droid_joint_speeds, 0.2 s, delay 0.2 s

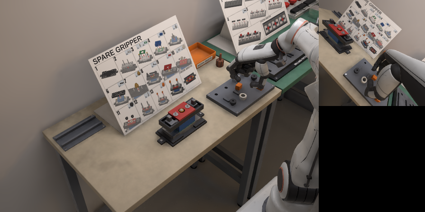R joints 48 -9 118 24 71 -102, 452 -219 84, 6 3 -100, 96 28 6, 20, tips 24 38 155, 24 96 157, 9 62 105, -14 57 94, -30 56 85. Torso joints 345. Base. Camera -168 690 942, 58 -46 -67, -65 -76 -4

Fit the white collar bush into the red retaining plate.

[0.00, 0.02, 0.01, 0.02, -0.02, -0.01, 0.85, 0.000, 0.000, 0.000, 0.000, 0.000, 0.000, 0.000, 0.000, 0.000, 0.000, 0.000, 0.000, 0.000, 0.000, 0.000, 0.000, 0.000, 0.000, 0.00]
